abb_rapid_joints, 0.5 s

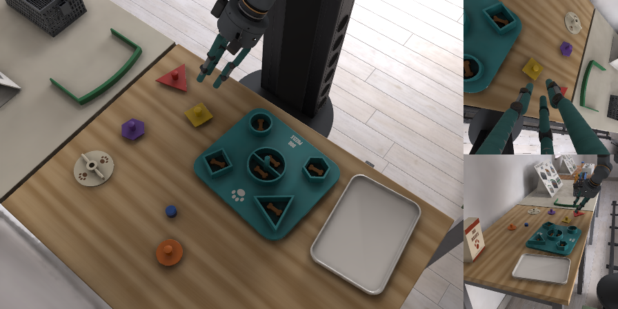R joints 47 -114 49 139 91 -37 109, 399 31 99, 46 -25 -85, 79 -32 52, 34. Torso joints 849. Camera 894 524 996, -35 -31 -88, -63 78 -2
MoveAbsJ [47.3,-113.5,49.5,138.9,90.8,-36.7,109.4], vmax, fine, tool0;
g_MoveTo 34.1;
Set_torso [849.1];

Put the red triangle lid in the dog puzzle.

MoveAbsJ [56.1,-113.5,54.8,137.1,94.5,-38.4,120.4], vmax, fine, tool0;
